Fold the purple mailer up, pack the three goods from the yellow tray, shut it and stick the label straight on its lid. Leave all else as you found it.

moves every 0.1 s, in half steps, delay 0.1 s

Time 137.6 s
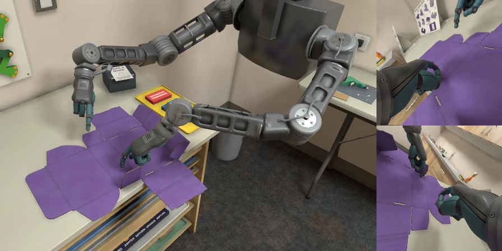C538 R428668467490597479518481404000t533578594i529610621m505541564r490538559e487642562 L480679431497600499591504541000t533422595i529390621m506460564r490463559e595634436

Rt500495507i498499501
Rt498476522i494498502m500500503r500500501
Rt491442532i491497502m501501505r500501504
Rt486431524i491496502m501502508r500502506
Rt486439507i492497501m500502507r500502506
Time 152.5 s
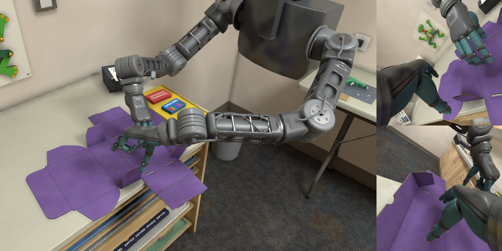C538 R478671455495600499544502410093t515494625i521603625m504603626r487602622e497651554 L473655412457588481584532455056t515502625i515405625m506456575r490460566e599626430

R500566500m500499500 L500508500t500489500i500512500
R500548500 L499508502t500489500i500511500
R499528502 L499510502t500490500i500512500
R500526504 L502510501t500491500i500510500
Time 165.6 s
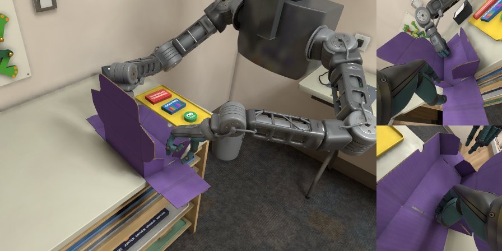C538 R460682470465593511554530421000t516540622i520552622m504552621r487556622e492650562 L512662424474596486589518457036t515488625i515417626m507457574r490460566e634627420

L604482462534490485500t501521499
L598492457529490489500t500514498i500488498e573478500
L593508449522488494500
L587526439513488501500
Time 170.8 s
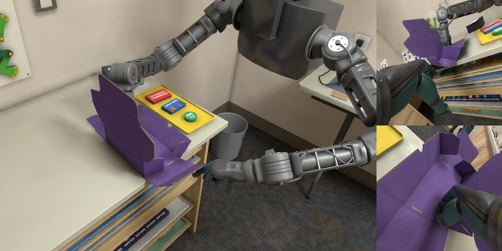C538 R460683470465593511554529421000t516539622i520552621m504551621r487556622e492650562 L534679417468594515592534479072t515513623i516396624m506457574r490460566e657630424

L474452538509488489500i499498499
L477462540511478488500
L485472540510470490500
L489480535511464493500
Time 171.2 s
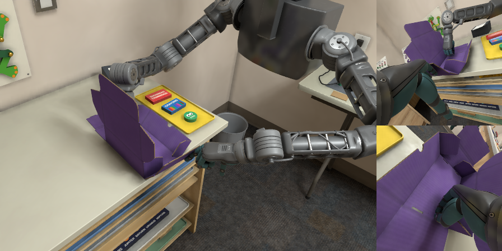C538 R460683469465593511554529421000t517539622i520551621m504551621r487556622e492650562 L528668426474595519596528492072t515513623i515395624m506457574r490460566e653625422

L493486533513464494500e500484496
L491488532514464496500i501498499
L492492530512462495500
L493494528512462495500
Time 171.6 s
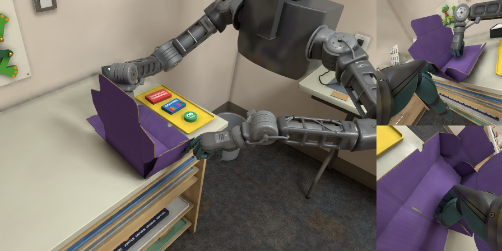C538 R460683469465593511554529421000t517539622i520551621m504551621r487556622e492650562 L526665433472594519595524518072t515513623i515394623m506457574r490460566e652624421

L492494526511462497500
L491496525511462501500i501499500
L491498525509462505500
L492500523506462506500i501500500
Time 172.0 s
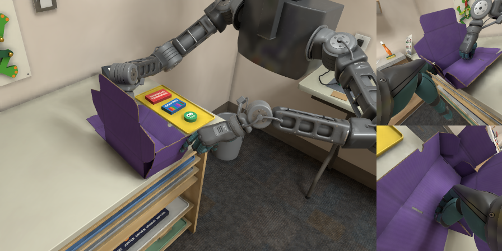C538 R460683469465593511554529421000t517539622i520551621m504551621r487556622e492650562 L523664438468593518587521545073t515513623i515394623m506457574r490460566e649628422

L490500522504462505500i501502500
L488498521506462506500i501503501e466532508
L488500521503462506500i501504501e463532509
L487504518497466510500i501505502
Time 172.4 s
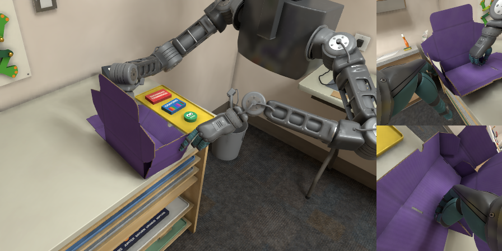C538 R460683469465593511554529421000t517539622i520551621m504551621r487556622e492650562 L520664442460591512570522567071t515513623i515396624m506457574r490460566e643635424

L490510517488472514500i501505502
L492514514483474513500i501506502
L492514514483474513500i501506502
L491514516482474515500
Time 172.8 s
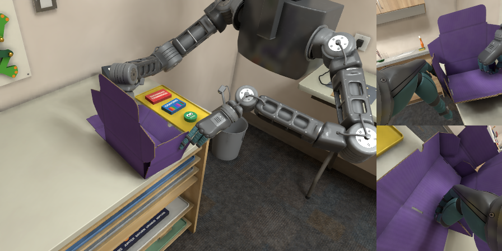C538 R460683469465593511554529421000t517539622i520551621m504551621r487556622e492650562 L518665444452587498555532577069t515513623i515400625m506457574r490460566e638641427

L491514516483474513500i501503501
L487512506491482508500
L479504497i501501500
L476502486503498499500i501500500e478494499
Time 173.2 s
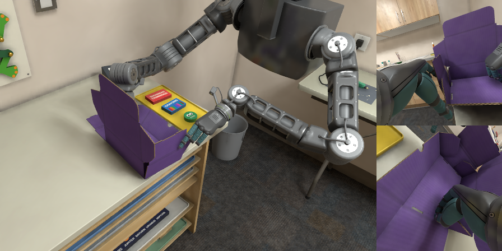C538 R460683469465593511554529421000t517539622i520551621m504551621r487556622e492650562 L514666445445581480537544582067t515513623i516404626m506457574r490460566e630650432

L473496482506502497500i500498499
L472494480506506494500
L471494479507508492500
L471492479508510491500t501498501
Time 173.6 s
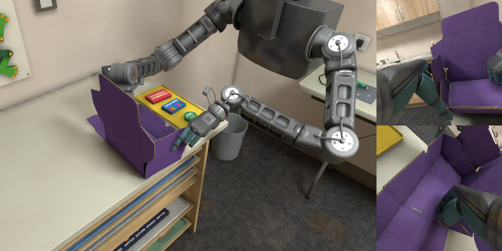C538 R460683469465593511554529421000t517539622i520551621m504551621r487556622e492649562 L508666442447583484540541582069t515514622i515403626m506457574r490460566e626647431

L474494481508510491500
L485494487
Li501501501
L500500500t502497501
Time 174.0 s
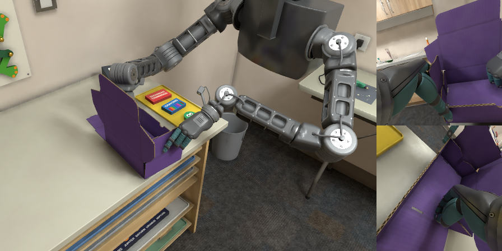C538 R460683469465593511554529421000t517539622i520551621m504551621r487556622e492650562 L504664439450586491545535582069t514513623i515403626m506457574r490460566e624645430

hold
hold
hold
Li500499500
Li500499499
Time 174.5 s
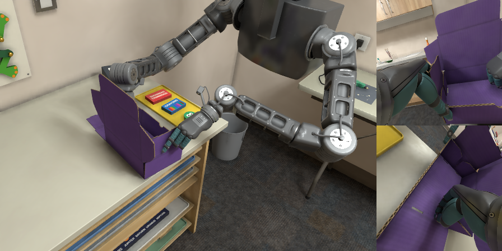C538 R460683469465593511554529421000t517539622i520551621m504551621r487556622e492649562 L504664439450586490545535582068t515513623i516404626m506457574r490460566e624645430

Li500498499
hold
Li501498500
hold
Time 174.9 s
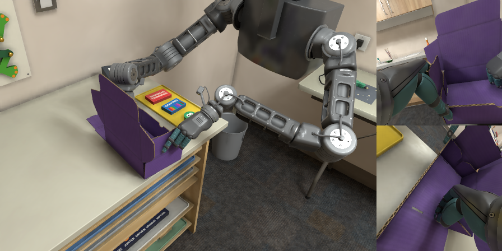C538 R460683469465593511554529421000t517539622i520551621m504551621r487556622e492649562 L504664439450586490545535582069t515512623i516401626m506457574r490460566e624645430

hold
Lt502497501
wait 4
Li500499499
R503528502
L501502498
R502530504 L499502497t501497500
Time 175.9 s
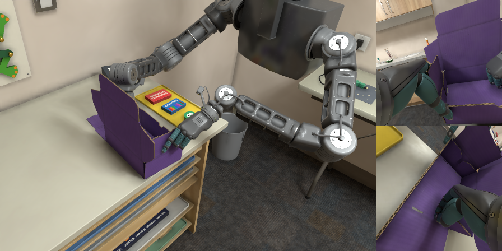C538 R460683469465593511554529421000t517539622i520551621m504551621r487556622e492649562 L504664439450586490545535582069t515512623i515400625m506457574r490460566e624645430

Li500501500
L501500498t501497500i500502501
Lt501496501i500503501
Li501504502
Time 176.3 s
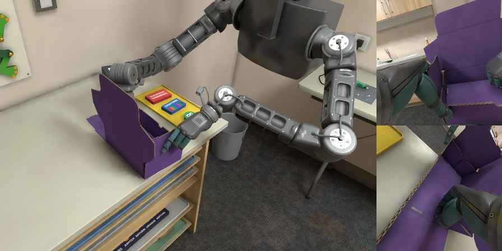C538 R460683469465593511554529421000t517539622i520551620m504551621r487556622e492650562 L503664439450586490545535582067t516511623i515401625m506457574r490460566e623645430

Li501504501
Li501504501
hold
hold
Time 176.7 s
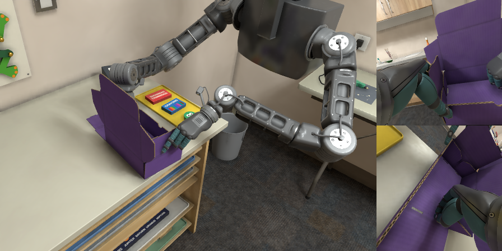C538 R460683469465593511554529421000t517539622i520551620m504551621r487556622e492650562 L503664438450586490545535582065t516510623i516404626m506457574r490460566e623645430

Li501501500
hold
hold
Lt500498500
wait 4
Li500502500
Li500502501
hold
Li501503501
Li501502500
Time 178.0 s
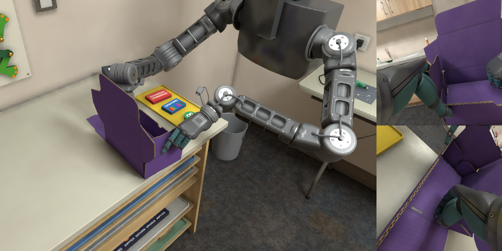C538 R460683469465593511554529421000t517539622i520551620m504551621r487556622e492650562 L503664439450586490545535582064t516509623i516405626m506457574r490460566e623645430

hold
Li501500500
Li501500500
Li500501500
Li500501500
L500500500498504496500
L494500503494514490500
L489502507493524484500t499498500
L486502508492528482500
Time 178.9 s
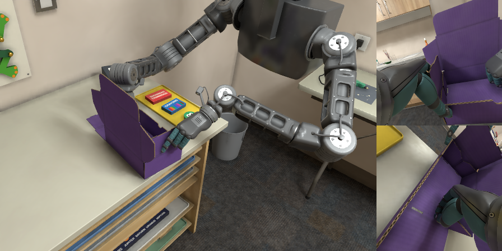C538 R460683469465593511554529421000t517539622i520551620m504551621r487556622e492649562 L503664439453588491550535579064t516509623i516405626m506457574r490460566e623644430

L485504510493530480500e483470486
R504528505 L483506513494530478500i502501501
L484510516496528475500
L486512517498526471500i505502501
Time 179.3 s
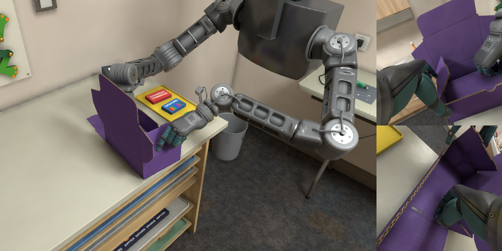C538 R460683469465593511554529421000t517538622i520550620m504551621r487556622e492650562 L500665440463593493568532566063t515508623i512404625m506457574r490460566e620639427

L487516515499524469500
L488518514500520468500t501500500i505503501
L491522511504518465500
L493522508506514465500t502500500
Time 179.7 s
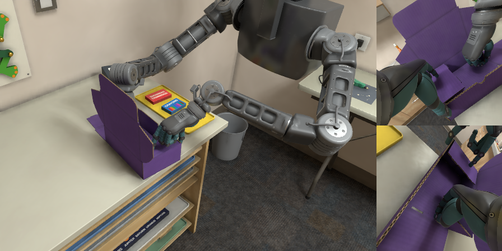C538 R460683469465593511554529421000t517539622i520551621m504551621r487556622e492650562 L497667442484599496583515553063t515508623i517404626m506457574r490460566e611633427

L496520502510510466500
L498520499513500468500i500503501
L502520497513494473500
L506514497509494484500
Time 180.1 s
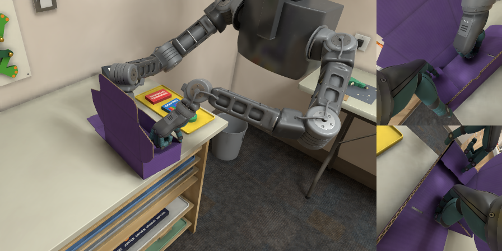C538 R460683469465593511554529421000t517539622i520551621m504551621r487556622e492650562 L497670443506600504586493550064t516509622i518403626m506457574r490460566e602630430

L505508498504496493500i499503500
Li498502500
hold
Li498501500
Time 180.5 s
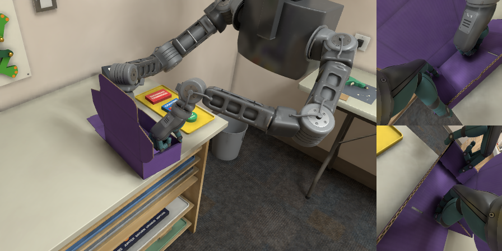C538 R460683469465593511554529421000t517539622i520551621m504551621r487556622e492650562 L497671443511599507585487551064t516509622i518404626m506457574r490460566e601630430

Lt501499500i497502500
hold
Li496501500
hold
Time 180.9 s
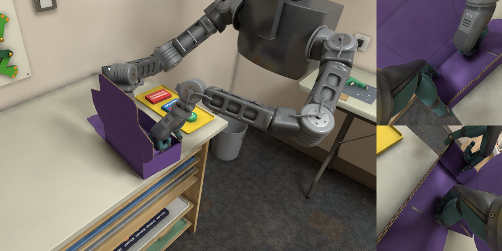C538 R460683469465593511554529421000t517539622i520551621m504551621r487556622e492650562 L497671443511599507585487551064t517509622i517403626m506457574r490460566e601630430

hold
Lt501499500
hold
Li498500499
Li498499499
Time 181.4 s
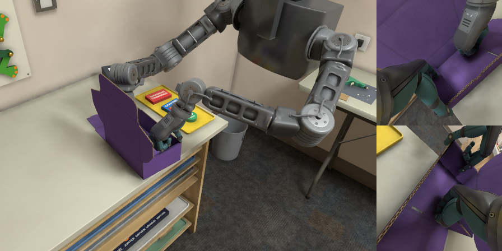C538 R460683469465593511554529421000t517539622i520551621m504551621r487556622e492650562 L497671443511599507585487551064t517509622i515404626m506457574r490460566e601630430

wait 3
Li499500500
hold
Li499501500
hold
L505502498
hold
Li499502500
hold
Li499502501
Li499503501
hold
